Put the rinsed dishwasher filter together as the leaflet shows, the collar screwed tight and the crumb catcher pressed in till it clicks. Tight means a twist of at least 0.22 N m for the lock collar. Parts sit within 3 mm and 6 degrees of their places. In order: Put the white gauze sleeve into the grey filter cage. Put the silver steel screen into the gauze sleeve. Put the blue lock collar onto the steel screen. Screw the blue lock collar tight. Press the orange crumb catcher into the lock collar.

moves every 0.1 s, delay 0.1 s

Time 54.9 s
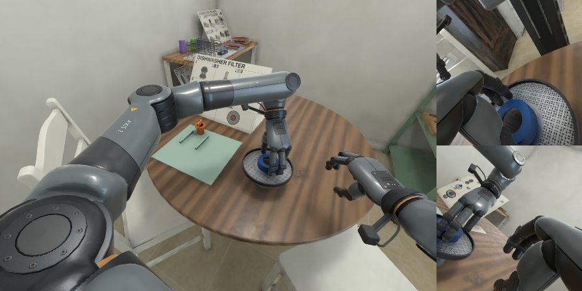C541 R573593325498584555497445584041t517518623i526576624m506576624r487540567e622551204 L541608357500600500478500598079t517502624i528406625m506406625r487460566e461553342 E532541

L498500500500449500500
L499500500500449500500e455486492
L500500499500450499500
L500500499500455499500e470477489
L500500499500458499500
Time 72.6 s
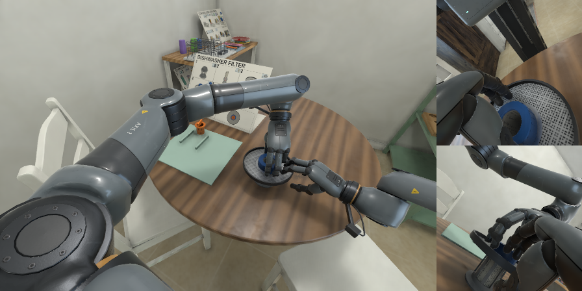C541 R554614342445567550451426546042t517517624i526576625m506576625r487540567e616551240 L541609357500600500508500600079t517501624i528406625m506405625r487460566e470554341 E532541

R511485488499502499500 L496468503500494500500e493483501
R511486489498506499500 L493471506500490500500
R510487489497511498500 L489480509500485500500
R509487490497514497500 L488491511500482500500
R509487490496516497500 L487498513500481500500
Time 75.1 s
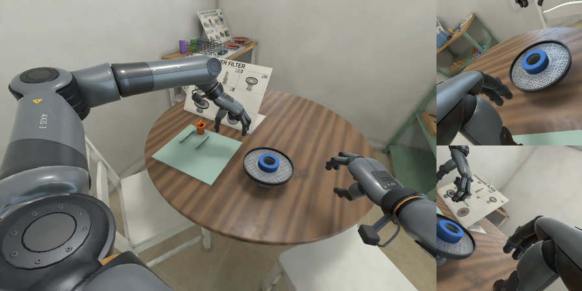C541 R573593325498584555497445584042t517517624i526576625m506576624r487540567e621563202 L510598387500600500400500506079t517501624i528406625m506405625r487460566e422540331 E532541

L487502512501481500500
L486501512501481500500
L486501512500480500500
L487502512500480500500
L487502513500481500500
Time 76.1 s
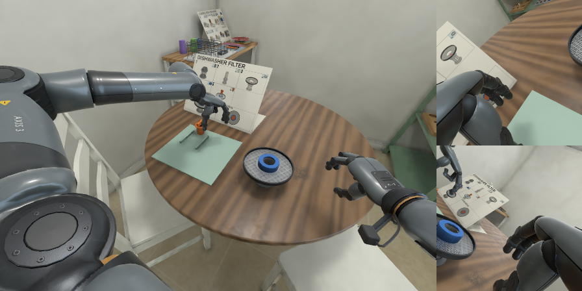C541 R573593325498584555496445584042t517517624i526576625m506576625r487540567e621562202 L495599400500600500422500438079t517501624i528406625m506405625r487460566e412537324 E532541

L487502513500480501500
L486501512500480501500
L487501512501481500500
L487502512501481500500e501497500
L487502513500480500500e503499502
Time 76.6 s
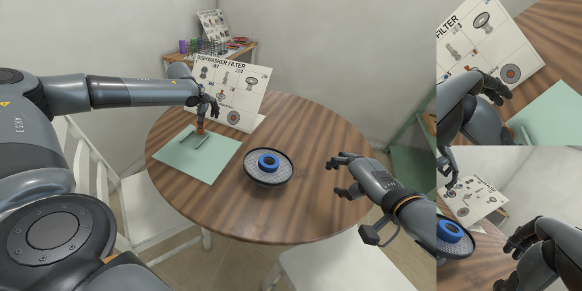C541 R573593325498584555497445584042t517517624i526576625m506576624r487540567e621562202 L488600407500600500449500414079t517501624i528406625m506405625r487460566e411538324 E532541

L487500513500480500500
L486502512500481501500
L486501512500481501500
L486502513500480500500
L487502513501480500500
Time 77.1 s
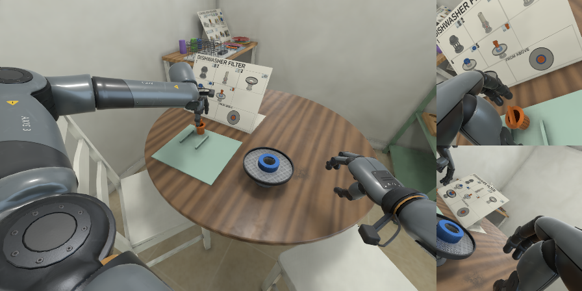C541 R573593325498584555497445584042t517517624i526576625m506576624r487540567e621562202 L482601413500600499480499402079t517501624i528406625m506405625r487460566e413538325 E532541

L487502512501481501500
L487501512500481500500
L487501513500480500500
L487501513500480501500
L487501513500481501500
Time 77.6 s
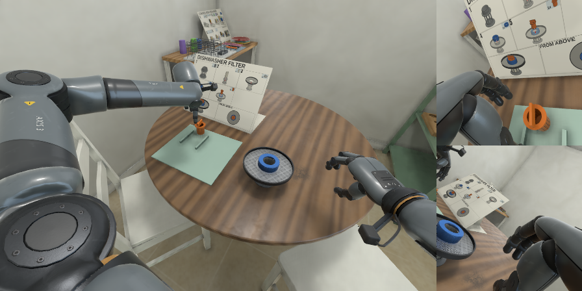C541 R573593325498584555497445584042t517517624i526576625m506576624r487540567e621562202 L474602421500600500520500402079t517501624i528406625m506405625r487460566e418541329 E532541

L487501512501481500500
L487501512501480500500e514503509
L486501512500480501500e516502509
L487501513500481501500
R500500500 L487502513500481500500
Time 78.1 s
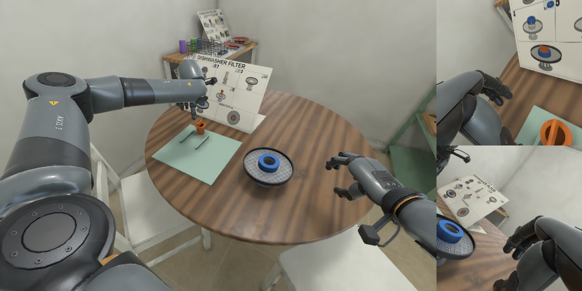C541 R573593325498584555496445584042t517517624i526576625m506576624r487540567e621563202 L467603428500600500554500416079t517501624i528406625m506405625r487460566e425543334 E532541

L487501512500481500500
L487501512500481501500
L488501512500481501500
L488501512501482501500
L488501512501483500500
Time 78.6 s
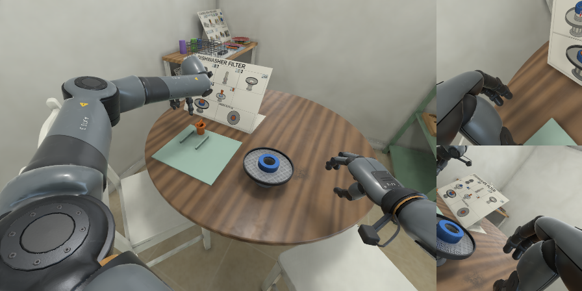C541 R573593325498584555497445584042t517517624i526576625m506576624r487540567e621563202 L460604434500600499580499441079t517501624i528406625m506405625r487460566e436547339 E532541

L488501511500483500500
L490501510500485501500
L493501508501489501500
L496500504501493501500
hold
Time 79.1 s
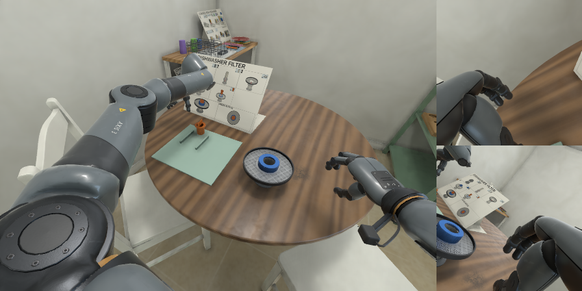C541 R573593325498584555497445584042t517517624i526576625m506576625r487540567e621563202 L454604439500600499593499464079t517501624i528406625m506405625r487460566e454553342 E532541

L499500500
L499500501500500500500
hold
R500500500 L501500500
hold
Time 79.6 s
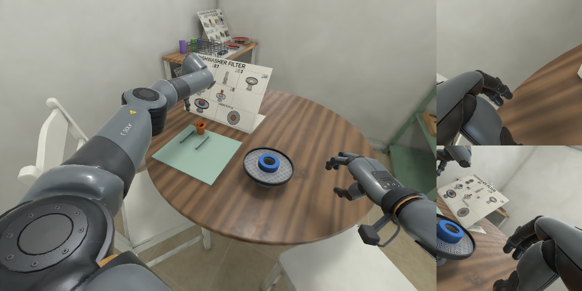C541 R573593325498584555497445584042t517517624i526576625m506576625r487540567e621563202 L454604440500600500595500468079t517501624i528406625m506405625r487460566e458554342 E532541

hold
hold
L508500496t500499500i500501500m500501500
L518500490t500497500i500502500m500502500
L530500484t500499500i500501500m500501500e484490499
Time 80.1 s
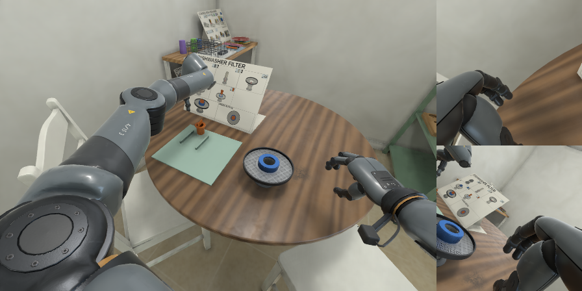C541 R573593325498584555497445584042t517517624i526576625m506576624r487540567e621563202 L455604440500600500595500468078t517501624i528406625m506405625r487460566e456554342 E532541

L539499479e490491499
L542499478i500499500e497493499
L540500479e502497500
L532500484e505498500
L521501489e505498500
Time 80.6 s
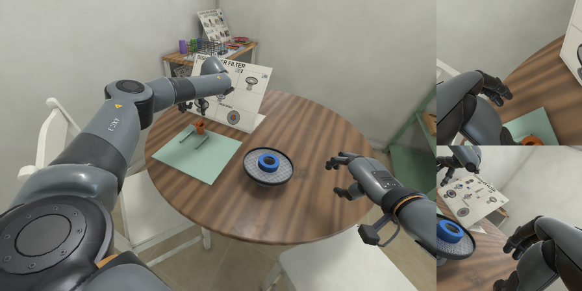C541 R573593325498584555497445584042t517517624i526576625m506576624r487540567e621562202 L474604430500600501595500468076t517500624i528407625m506407625r487460566e452550342 E532541

L510501494
hold
hold
hold
hold
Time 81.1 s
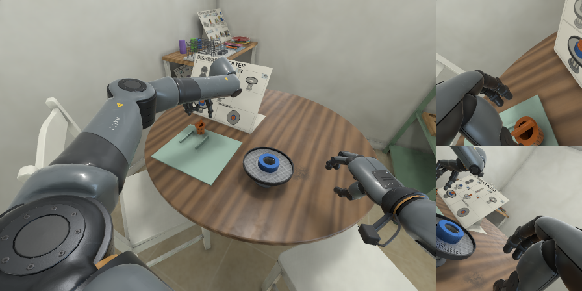C541 R573593325498584555496445584042t517517624i526576625m506576624r487540567e621562202 L480604426500600500595500468076t517500624i528407625m506407625r487460566e453549342 E532541

hold
L499499500
hold
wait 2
L500502500t500495500i499506500m500506500
L500504499500501500500t500490500i499511500m500511500
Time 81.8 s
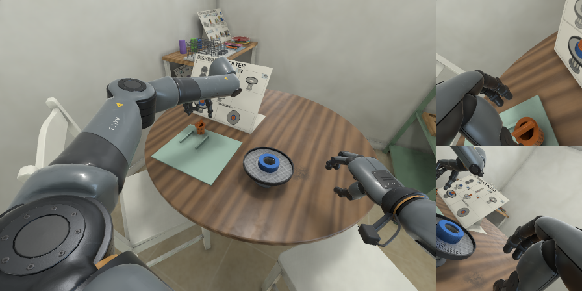C541 R573593325498584555497445584042t517517624i526576625m506576624r487540567e621562202 L479604426500600500595500468076t517500624i528407625m506407625r487460566e453549342 E532541

L500506499500502500500t500489500i499512500m500512500
L500508499500503500500t500489500i499512500m500512500
L500509500500503500500t500490500i499512500m500512500
L500509500t500491500i499512500m500512500
L501508500500501500500t500491500i500505500m500505500
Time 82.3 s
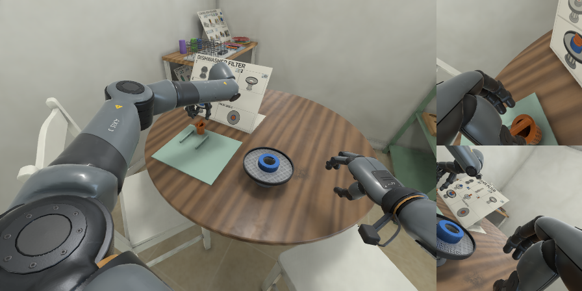C541 R573593325498584555497445584042t517517624i526576625m506576624r487540567e621562202 L479608426500600500593500464041t517484624i526426625m506426625r487460566e451550342 E532541

L501507499t500499500
L500507499t500493499i500505499m500505499r500500499
L500507500t500499500i500503500m500503500r500500501
L500506500t500495499m500502499r500500501
L500506500t501485497i499507499m500506498r500500498
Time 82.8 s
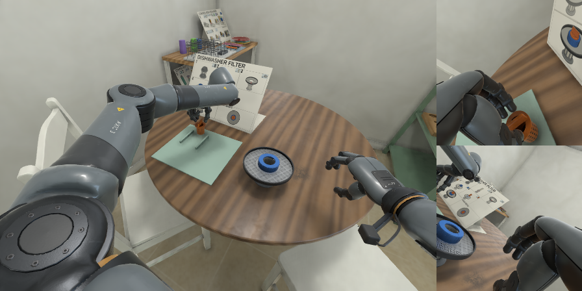C541 R573593325498584555496445584042t517517624i526576625m506576624r487540567e621562202 L480612426500600500593500464027t517476623i525433624m506432624r487460566e452552342 E532541

L500505500t500498500i500501500m500501500r500499500
L500504500i500498500m500498501
Lr500500501
hold
hold
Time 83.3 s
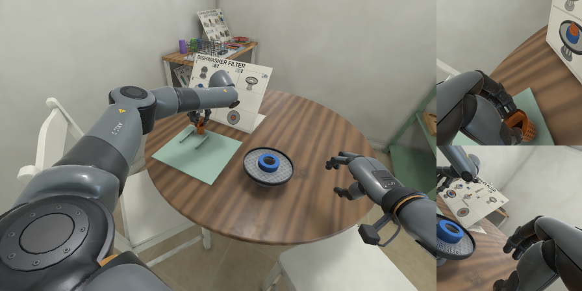C541 R573593325498584555497445584042t517517624i526576625m506576624r487540567e621562202 L480614426500600500593500464025t517474623i525432625m506432624r487460567e452553342 E532541

Lt500495500i500504500m500505500
hold
Lt500495500i500505500m500505500
Lt500496500i500505500m500505500
Lt500496500i500505500m500505500
Lt500496500i500505500m500505500
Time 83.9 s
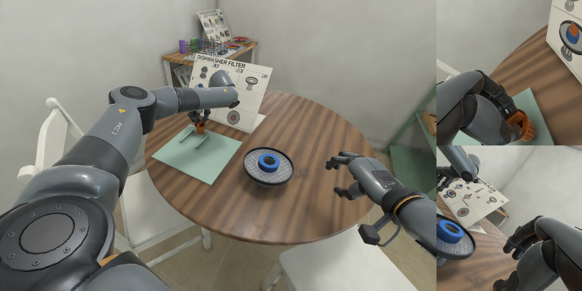C541 R573593325498584555497445584042t517517624i526576625m506576624r487540567e621562202 L480614426500600500593500464013t517468624i525438625m506439625r487460566e452553342 E532541

Lt500496500i500505500m500505500
Lt500496500i500505500m500505500
Lt500496500i500505500m500505500
Lt500499500i500501500m500501500
Lt501487495i500506497m500505496r500500499
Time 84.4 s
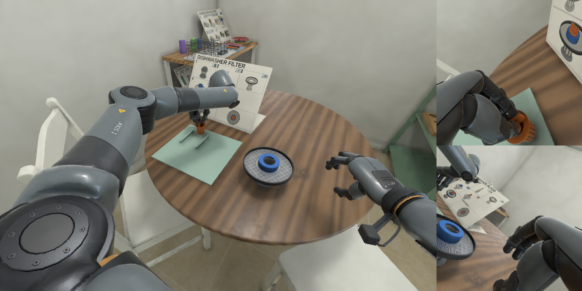C541 R573593325498584555497445584042t517517624i526576625m506576624r487540567e621562202 L480614426500600500593500464003t517464624i524444625m506445625r487460566e452553342 E532541

Lt503474488i499512494m500511493r500500497
Lt504467483i499517492m500515491
Lt504469484r500500497
L500496499i499518492m500515492r500500497
L501489499t505470485r500500497
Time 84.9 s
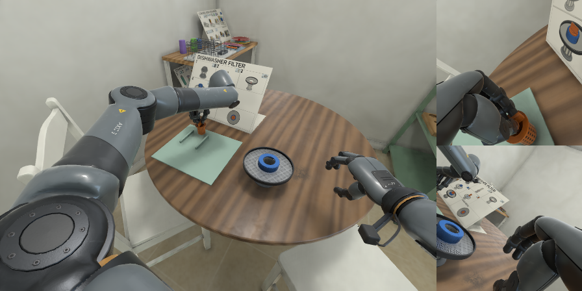C541 R573593325498584555497445584042t517517624i526576625m506576624r487540567e621562202 L480614426500600500593500464000t517461623i524444624m506445624r487460563e452553342 E532541

L505482494501503500500r500500497
L513480484501506501500
L522480475500510501500r500499497
L529482468500512501500e486485497
L532483464500514501500e488485497
